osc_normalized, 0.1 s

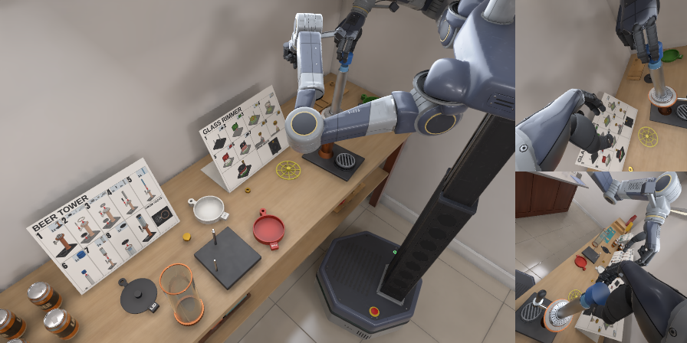R 404 -163 517, 1 9 -100, 13 99 9, 36, tips 15 20 124, 24 71 125, 6 71 125, -11 43 56, -22 42 51. L 504 22 532, 0 0 -100, -57 82 0, 46, tips 15 -16 124, 24 -77 126, 7 -78 126, -10 -40 66, -22 -39 60. Base. Camera 118 974 1196, 32 -57 -76, -87 -50 0

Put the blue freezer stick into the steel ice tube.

[-0.001, -0.018, -0.024, 0.112, -0.018, -0.003, 0.55, 0.000, 0.000, 0.000, 0.000, 0.000, 0.000, 0.000, 0.000, 0.000, 0.000, 0.000, 0.000, 0.000, 0.000, 0.000, -0.002, -0.004, 0.001, 0.000, 0.000, 0.000, 0.03, 0.000, 0.000, 0.000, 0.000, 0.000, 0.000, 0.000, 0.000, 0.000, 0.000, 0.000, 0.000, 0.000, 0.000, 0.000, 0.000, 0.000, 0.000]
